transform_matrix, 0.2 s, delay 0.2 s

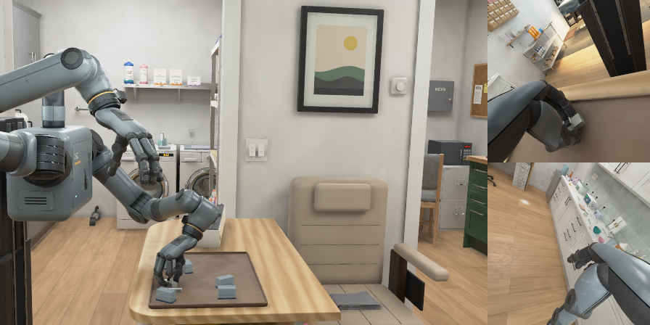R 349 -453 1260, 0 1 -100, 83 -56 0, 96, tips 17 -13 122, 29 106 123, 6 107 125, -18 107 121. L 389 -40 884, -4 -1 -100, 77 64 -3, 28, tips 17 -25 124, 26 -69 125, 6 -69 125, -13 -40 67. Base. Camera 520 -1507 1424, 5 99 -13, 100 -5 3
right matrix: 0.555 0.832 0.001 0.349 0.832 -0.555 0.008 -0.453 0.008 -0.004 -1.000 1.260; gripper: 0.096; thumb: 0.017 -0.013 0.122; index: 0.029 0.106 0.123; middle: 0.006 0.107 0.125; ring: -0.018 0.107 0.121
left matrix: -0.636 0.771 -0.036 0.389 0.772 0.636 -0.010 -0.040 0.015 -0.034 -0.999 0.884; gripper: 0.028; thumb: 0.017 -0.025 0.124; index: 0.026 -0.069 0.125; middle: 0.006 -0.069 0.125; ring: -0.013 -0.040 0.067
base: 0.000 0.000 0.000

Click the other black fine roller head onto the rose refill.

left matrix: -0.636 0.771 -0.036 0.388 0.772 0.636 -0.014 -0.040 0.012 -0.036 -0.999 0.881; gripper: 0.027; thumb: 0.017 -0.026 0.124; index: 0.025 -0.067 0.125; middle: 0.006 -0.068 0.125
